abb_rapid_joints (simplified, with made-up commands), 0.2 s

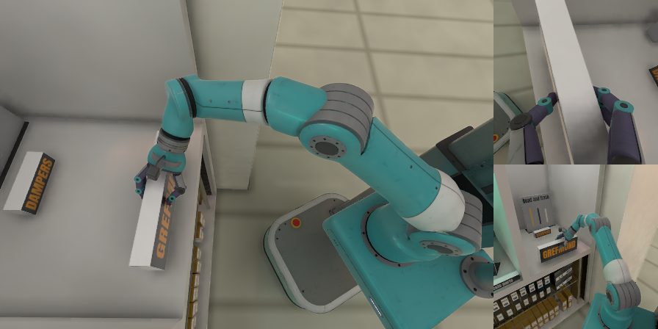R joints 51 54 62 26 78 -56, 515 -314 101, 59 36 -73, 71 -67 24, 37, tips 0 -31 122, 10 20 122, -10 20 123. Torso joints 464. Camera 441 -92 641, -23 -34 -91, -89 46 6
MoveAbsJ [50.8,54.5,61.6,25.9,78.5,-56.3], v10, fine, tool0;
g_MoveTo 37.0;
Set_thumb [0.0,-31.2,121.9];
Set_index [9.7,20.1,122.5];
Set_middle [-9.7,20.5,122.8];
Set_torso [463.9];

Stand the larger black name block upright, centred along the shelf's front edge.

MoveAbsJ [50.8,54.5,61.5,25.1,79.1,-56.5], v20, fine, tool0;
g_MoveTo 22.3;
Set_thumb [0.0,-5.3,114.0];
Set_index [9.7,1.8,116.3];
Set_middle [-9.7,1.3,116.4];
